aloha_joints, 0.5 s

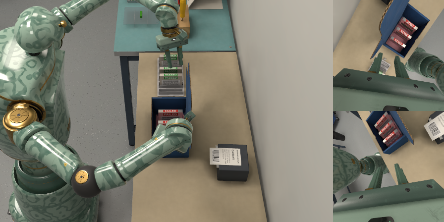R joints 101 48 -69 75 -109 128 -77, 548 -254 248, -16 50 -85, 89 -29 -34, 34. L joints 126 32 -104 84 -90 87 -47, 588 121 257, 14 -30 -94, -94 -34 -4, 34. Torso joints 247. Base. Camera 537 -1103 1375, 1 66 -75, 100 -1 0
[2.201, 0.561, -1.810, 1.463, -1.576, 1.522, -0.816, 0.31, 1.762, 0.829, -1.205, 1.310, -1.908, 2.226, -1.352, 0.31, 0.247, 0.000, 0.000, 0.000]

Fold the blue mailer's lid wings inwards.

[2.150, 0.360, -1.887, 0.971, -1.515, 1.777, -1.527, 0.31, 1.954, 0.655, -1.377, 1.116, -2.048, 2.242, -1.695, 0.31, 0.247, 0.000, 0.000, 0.000]
